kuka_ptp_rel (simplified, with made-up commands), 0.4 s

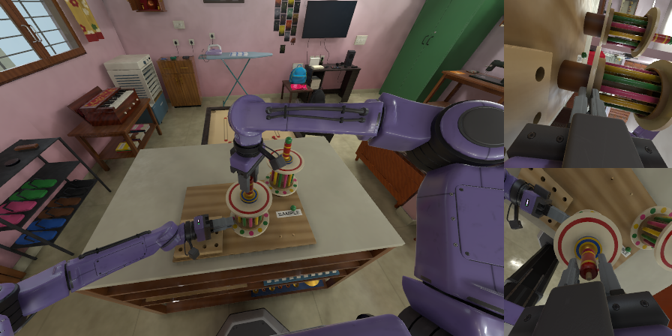R joints 127 25 71 99 -27 -100 46, 452 -48 283, 0 0 -100, 78 -63 0, 35. L joints 56 56 87 107 10 -32 -29, 442 26 80, 16 -98 -13, 2 -13 99, 9. Torso joints 781. Base. Camera 131 -11 660, 71 -10 -70, -14 -99 0

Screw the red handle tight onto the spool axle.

R: PTP_REL {A1 -9.53, A2 1.70, A3 10.66, A4 -0.06, A5 -2.99, A6 -9.60, A7 -38.17}
L: PTP_REL {A1 0.15, A2 0.08, A3 -0.04, A4 0.13, A5 -0.02, A6 0.05, A7 0.12}
L: GRIP(6.0)
SET_torso({t1 -1.1})
